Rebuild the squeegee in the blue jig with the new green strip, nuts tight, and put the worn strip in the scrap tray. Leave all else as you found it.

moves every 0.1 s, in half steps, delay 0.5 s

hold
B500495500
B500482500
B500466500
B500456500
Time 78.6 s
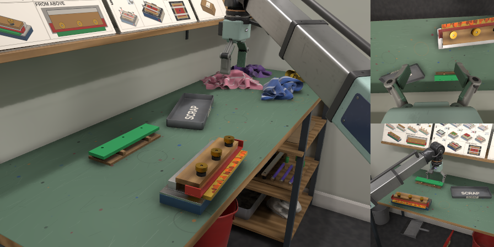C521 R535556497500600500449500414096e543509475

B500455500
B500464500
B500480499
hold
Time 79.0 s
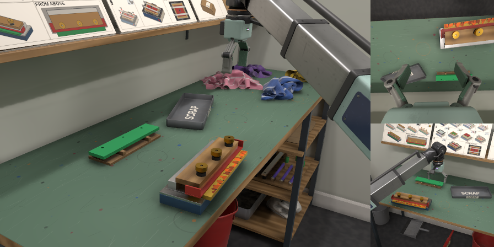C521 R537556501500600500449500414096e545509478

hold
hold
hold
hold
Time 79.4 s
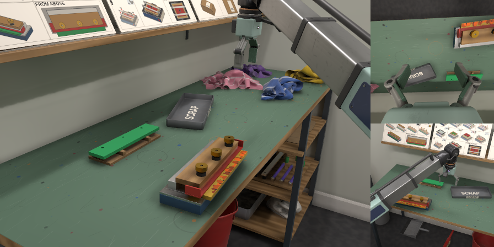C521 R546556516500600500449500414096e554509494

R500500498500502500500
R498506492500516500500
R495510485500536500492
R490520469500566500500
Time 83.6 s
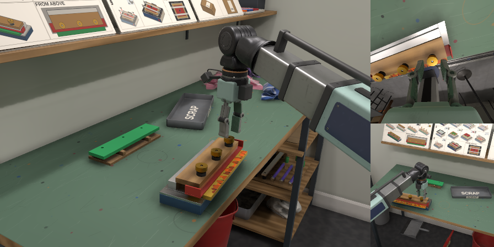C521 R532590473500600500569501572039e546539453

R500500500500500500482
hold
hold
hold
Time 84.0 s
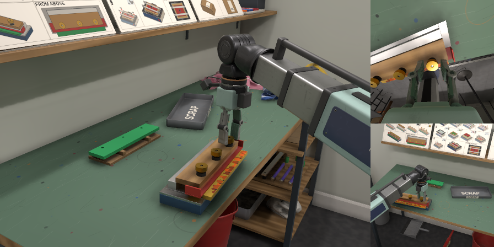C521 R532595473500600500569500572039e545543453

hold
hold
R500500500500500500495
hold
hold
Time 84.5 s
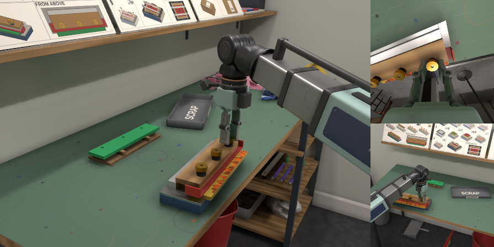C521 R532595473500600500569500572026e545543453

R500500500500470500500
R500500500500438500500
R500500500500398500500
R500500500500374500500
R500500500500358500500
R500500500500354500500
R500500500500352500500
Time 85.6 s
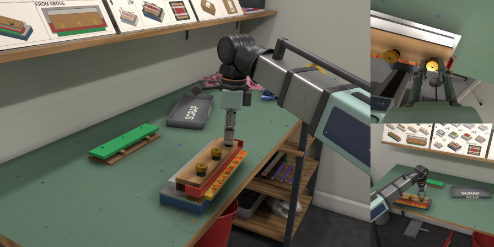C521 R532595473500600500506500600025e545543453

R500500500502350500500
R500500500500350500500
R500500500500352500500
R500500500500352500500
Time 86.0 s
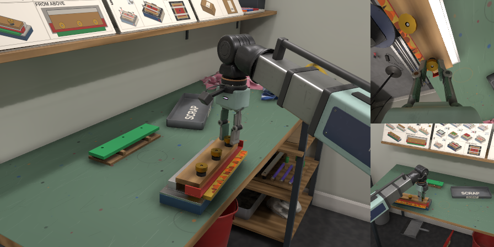C521 R532595473500600500435500576025e545543453

R500500500500352500500
R500500500500352500500
R500500500500350500500
R500500500500350500500
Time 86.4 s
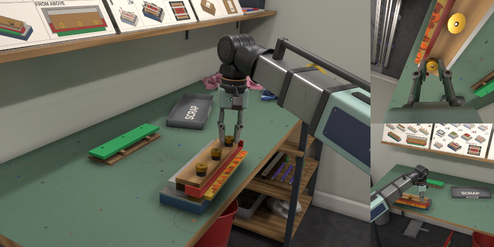C521 R532595473500600500401500487025e545543453

R500500500500350500500
R500500500500352500500
R500500500500352500500
R500500500500352502500
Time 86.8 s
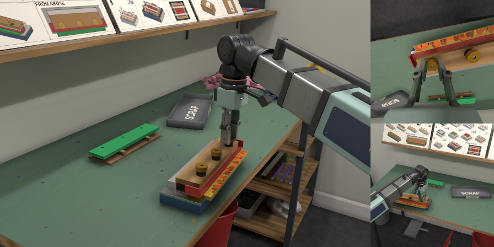C521 R532595473500600500447500415025e545543453

R500500500500352500500
R500500500500350500500
R500500500500354500500
R500500500500370500500
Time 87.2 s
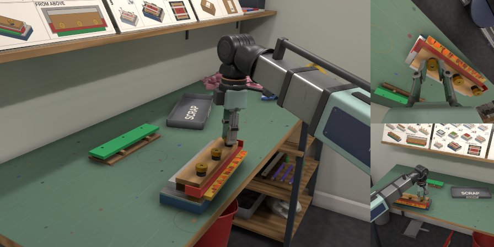C521 R532595473500600500522500402025e545543453

R500500500500394500500
R500500500500432500500
hold
hold
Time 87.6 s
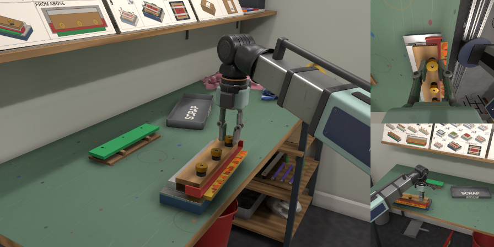C521 R532595473500600500594500465025e545543453

hold
hold
R500500500500550500512
R500500500500598500500
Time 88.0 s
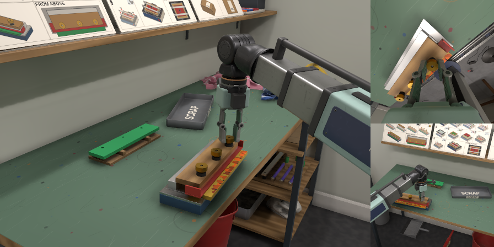C521 R532595473500600500595500530025e545543453

R500500500500636500500
R500500500500646500500
R500500500500650500500
R500500500500650500500
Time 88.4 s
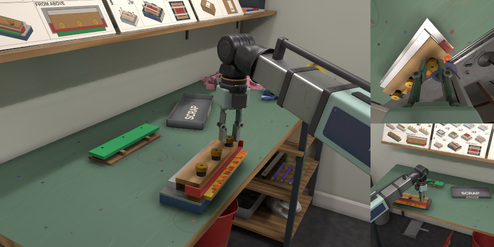C521 R532595473500600500594500534025e545543453

R500500500500650500500
R500500500500650500500
R500500500500650500500
R500500500500650500500
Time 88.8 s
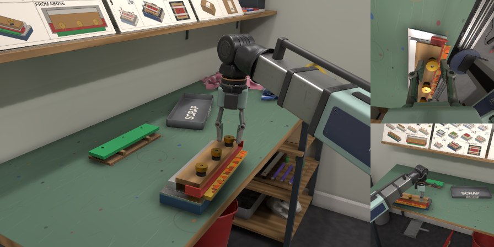C521 R532595473500600500595500469037e545543453

R500500500500650500500
R500500500500650500500
R500500500500650500500
R500500500500650500500
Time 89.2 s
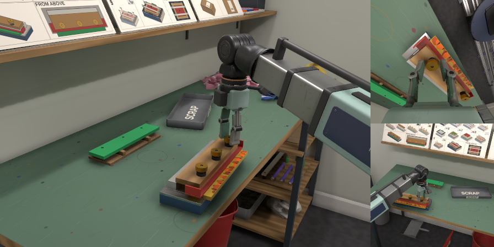C521 R532595473500600500535500406037e545543453

R500500500500650500500
R500500500500650500500
R500500500500650502500
R500500500500650502500
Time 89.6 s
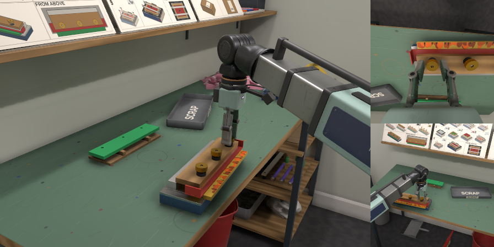C521 R532595473500600500449500414037e545543453

R500500500500650502500
R500500500498650500500
R500500500498650500500
R500500500498642500500
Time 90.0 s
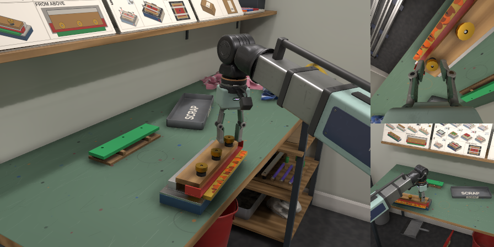C521 R532595473500600500401500485037e545543453

R500500500500600500500
R500500500500546500484
R500500500500470500500
R500500500500408500500
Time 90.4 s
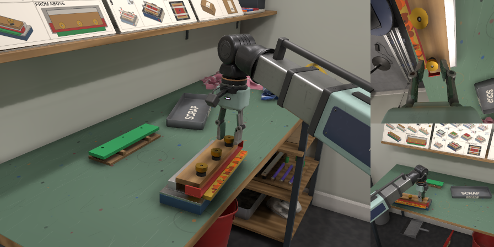C521 R532595473500600500426500568037e546543453

R500500500500368500500
R500500500500354500500
R500500500500350500495
R500500500502350500500
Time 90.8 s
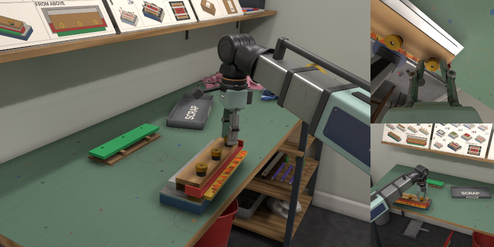C521 R532595473500600500480500598037e546543453

R500500500500350500500
R500500500500350500500
R500500500500350500500
R500500500500350502500
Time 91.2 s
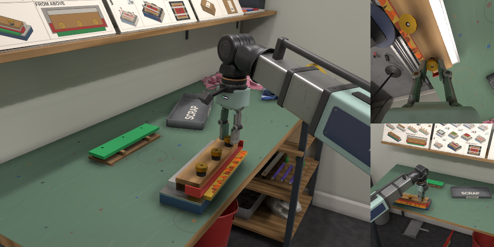C521 R532594473500600500434500576025e545543453

R500500500500350502500
R500500500500350500500
R500500500500350500500
R500500500500350500500
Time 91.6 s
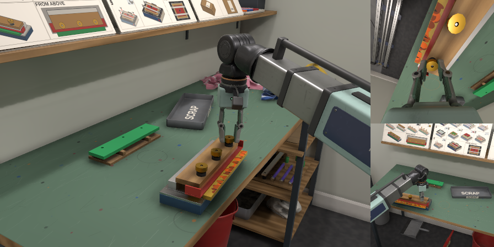C521 R532594473500600500400500497025e545543453

R500500500500348500500
R500500500500348500500
R500500500500350500500
R500500500500350500500
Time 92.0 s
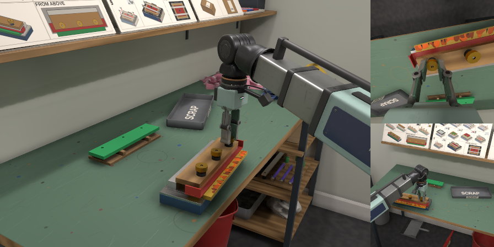C521 R532594473500600500449500414025e545543453

R500500500500350500500
R500500500500350500500
R500500500500350500500
R500500500500358500500
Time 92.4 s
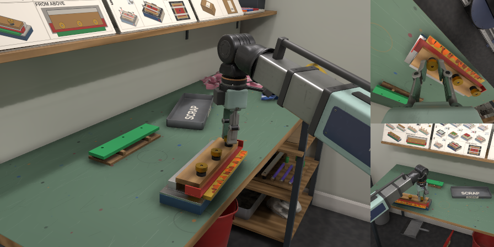C521 R532594473500600500524500403025e545543453

R500500500500398502500
hold
hold
hold
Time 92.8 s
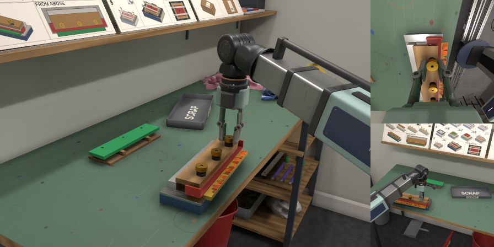C521 R532594473500600500595500468025e545543453

hold
hold
R500500500500548500512
R500500500500598500500
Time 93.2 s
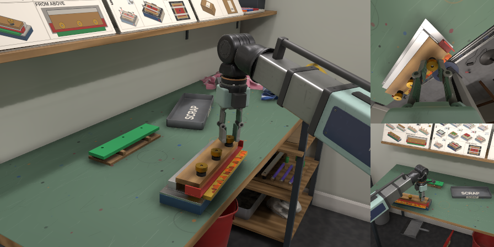C521 R532594473500600500595500530025e545543453

R500500500500636500500
R500500500500646500500
R500500500500650500500
R500500500500650500500
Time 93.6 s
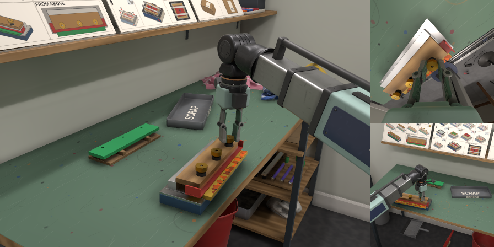C521 R532594473500600500594500533025e545543453

R500500500500650500500
R500500500500650500500
R500500500500650500500
R500500500500650500500
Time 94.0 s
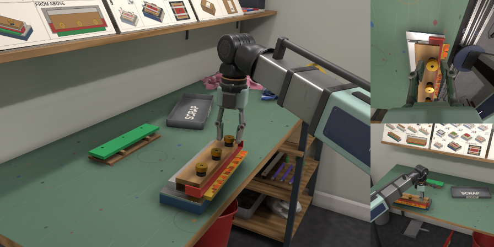C521 R532594473500600500591500458037e545543453

R500500500500650500500
R500500500500650500500
R500500500500650500500
R500500500500650502500
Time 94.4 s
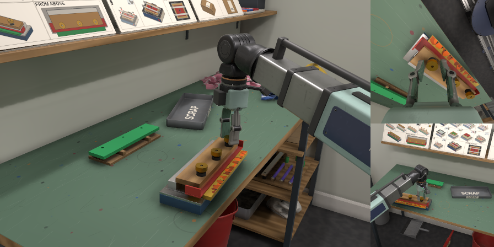C521 R532594473500600500535500406037e545543453

R500500500500650502500
R500500500500650500500
R500500500498650500500
R500502500498650500500
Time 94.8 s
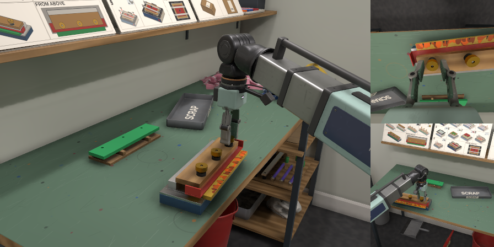C521 R532594473500600500440500420037e545543453

R500500500500650500500
R500500500500650500500
R500500500500650500500
R500500500500642500500
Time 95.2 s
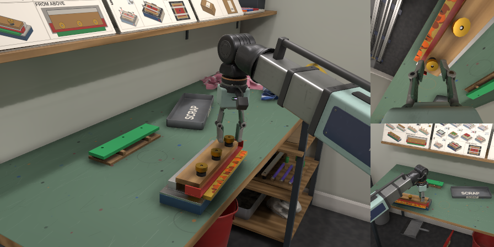C521 R532594473500600500400500496037e545543452

R500500500500602500500
R500500500500546500484
R500500500500470500500
R500500500500408500500
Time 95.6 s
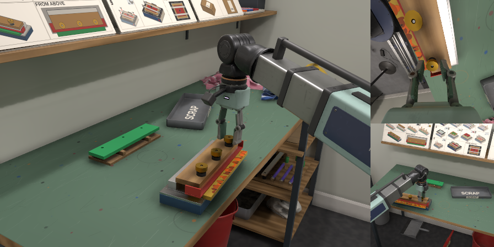C521 R532594473500600500426500568037e545543453

R500500500500368500500
R500500500500354500500
R500500500500350500495
R500500500500350500500
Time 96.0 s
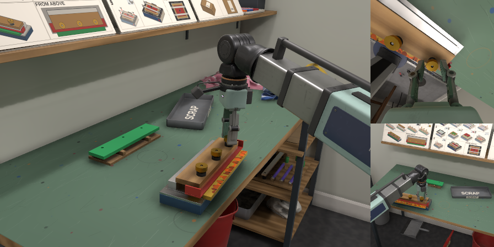C521 R532594473500600500482500598037e545543453

R500500500500350500500
R500500500500350500500
R500500500500350500500
R500500500500350500500
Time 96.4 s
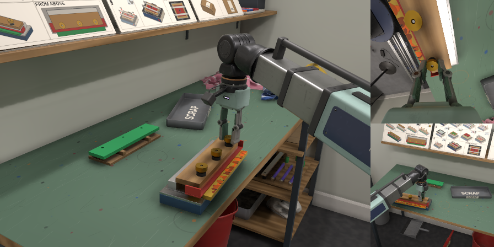C521 R532594473500600500427500568025e545543453

R500500500500350500500
R500500500500348500500
R500500500500348500500
R500500500500350500500
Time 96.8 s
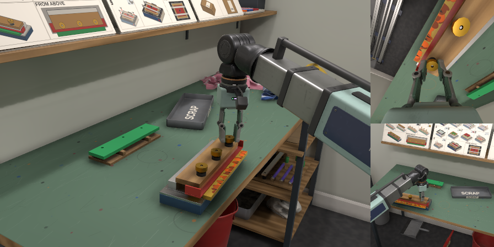C521 R532594473500600500403500475025e545543453

R500500500500350500500
R500500500500350500500
R500500500500350500500
R500500500500350500500
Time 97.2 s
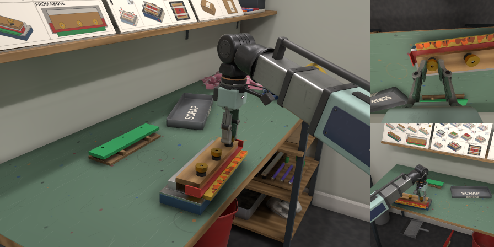C521 R532594473500600500459500409025e545543453

R500500500500350500500
R500500500500350500500
R500500500500350500500
R500500500500358500500
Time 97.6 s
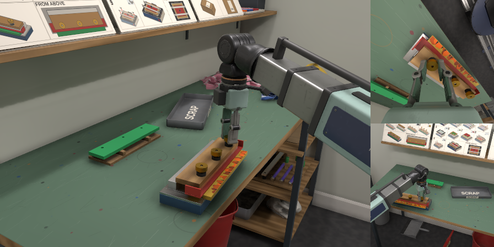C521 R532594473500600500545500411025e545543453

R500500500500398500500
hold
hold
hold
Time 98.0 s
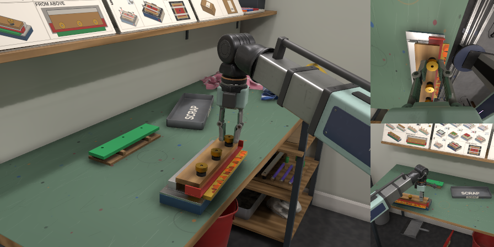C521 R532594473500600500598500479025e545543453

R500500500500498500500
hold
hold
hold
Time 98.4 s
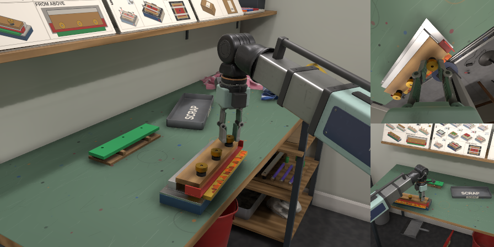C521 R532594473500600500594500533025e545543453

R500500500500550500512
R500500500500600500500
R500500500500636500500
R500500500500646500500
R500500500500648500500
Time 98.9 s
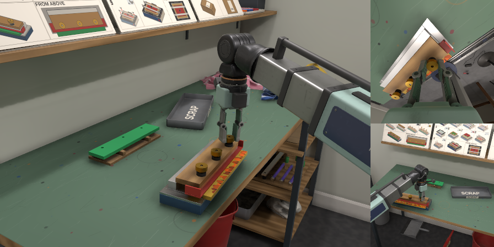C521 R532594473500600500594500534025e545543453

R500500500500650500500
R500500500500650500500
R500500500500650500500
R500500500500650500500
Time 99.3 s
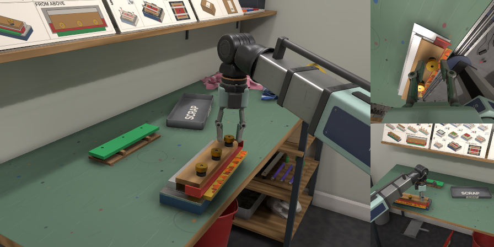C521 R532594473500600500600500501038e545543453

R500500500500650500500
R500500500500650500500
R500500500500650500500
R500500500500650500500
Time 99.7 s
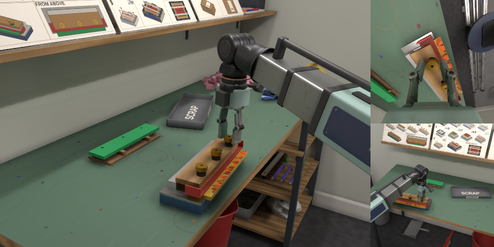C521 R532594473500600500555500417037e545543453

R500500500500650500500
R500500500500650500500
R500500500500650502500
R500500500500650502500
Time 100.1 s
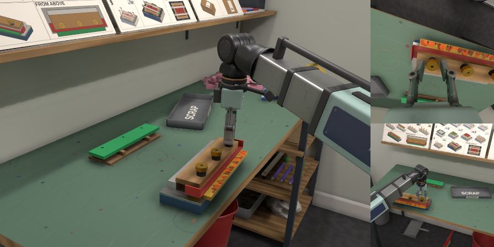C521 R532594473500600500470500405037e545543453

R500500500500650500500
R500500500498650500500
R500500500498650500500
R500500500500650500500
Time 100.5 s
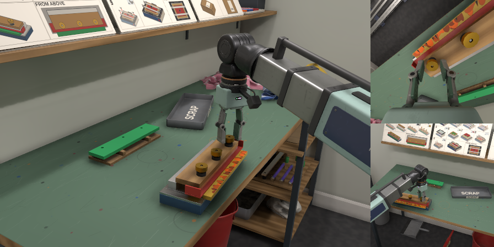C521 R532594473500600500407500464037e545543453

R500500500500642500500
R500500500500602500500
R500500500500546500484
R500500500500470500500
